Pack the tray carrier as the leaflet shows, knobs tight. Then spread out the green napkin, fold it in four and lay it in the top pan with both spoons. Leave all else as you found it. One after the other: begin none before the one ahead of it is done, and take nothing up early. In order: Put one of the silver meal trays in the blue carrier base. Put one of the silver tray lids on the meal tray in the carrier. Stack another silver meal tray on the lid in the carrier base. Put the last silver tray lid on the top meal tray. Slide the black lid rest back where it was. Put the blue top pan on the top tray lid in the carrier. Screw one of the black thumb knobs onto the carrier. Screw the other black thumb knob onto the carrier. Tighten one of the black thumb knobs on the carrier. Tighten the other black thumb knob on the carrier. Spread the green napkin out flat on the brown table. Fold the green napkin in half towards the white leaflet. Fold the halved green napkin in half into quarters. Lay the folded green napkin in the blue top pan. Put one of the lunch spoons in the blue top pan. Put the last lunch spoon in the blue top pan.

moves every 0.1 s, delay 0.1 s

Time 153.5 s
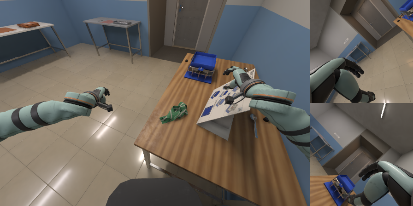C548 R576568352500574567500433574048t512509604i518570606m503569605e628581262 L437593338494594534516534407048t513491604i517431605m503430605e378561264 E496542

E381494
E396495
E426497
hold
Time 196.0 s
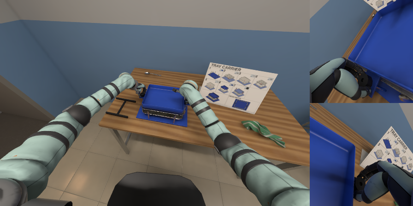C548 R558630372500600500553500585028t512520604i519561605m503559605e578601286 L478629388500600499460499408026t511479604i519439605m503441605e428581305 E504544

R501498498499445500500i499497500e548488492 L502498498500446500500t502501500i499500500m501502500
R501499499500444500500i499495500 L500498500500445500500t502493499i499505499
R501498500500452501500i499495500 L499498500500452501500t503480495i499514497m501508498
R500498499500491501500t501511497i499493498m500497499 L500498499501491501500t504469488i499521494m500510497
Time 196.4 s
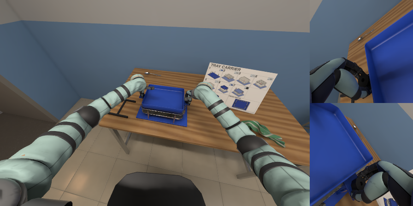C548 R558630373501600500477500597028t513520604i518560606m503560605e594595284 L478629389501600499537499407024t511478604i518441605m504443605e440583307 E504544

R499498499500532501500t502524492i499485495m500493498 L500498498501532500500t506467485i499520493m500509496e475497499
R497498499500550500500t504533486i499479492m500489497 L498498498500551500500t507467485i499521493m500510496
R498498499501554500500t504524492i499484495m500494498 L498498499500556500500t505475490i499516495m500508497
R499497499501555500500t503507498i500495499m500499500 L500498499500556499500t500492498i499506499m500503499
